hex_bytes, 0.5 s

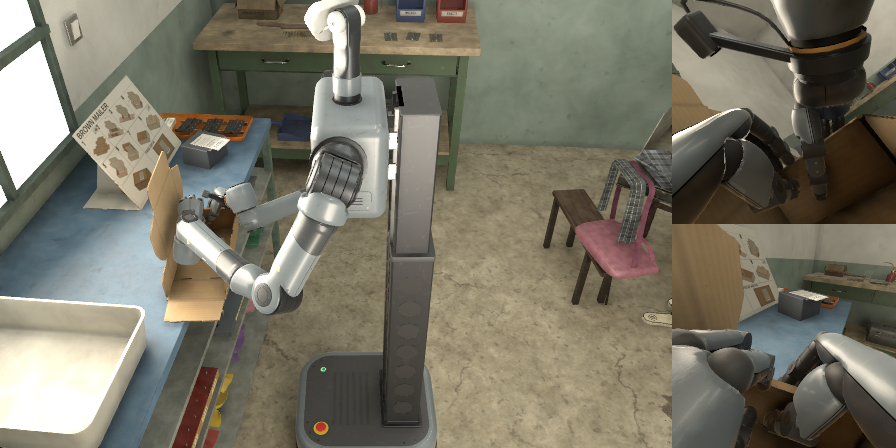R -406 1098 1486, -55 83 6, -6 -11 99, 11, tips 17 19 123, 23 46 123, 6 46 124, -13 47 121. L -426 1066 1448, -12 65 75, 10 76 -64, 16, tips 17 -30 123, 25 -61 124, 6 -63 124, -14 -63 121. Base. Camera 1981, -1 61 79, 100 2 0

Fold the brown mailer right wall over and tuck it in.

800800800800800800E528008008008008008008008008008008008007FC7C77E482B80B7FAFFF8008008008018117FB800800800800800800800800800
